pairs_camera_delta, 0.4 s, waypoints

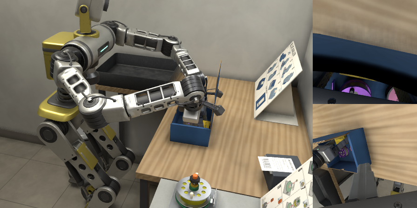R 128 52 1130, 12 46 88, -22 88 -43, 0. L 203 88 1443, 19 89 42, -25 46 -86, 86. Base. Camera 775, 3 -88 -47

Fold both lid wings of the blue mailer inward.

R: position x=+0 y=+0 z=+0 | L: position x=-5 y=-30 z=-14 | base forward=+0 left=+0 turn_left=+0.0
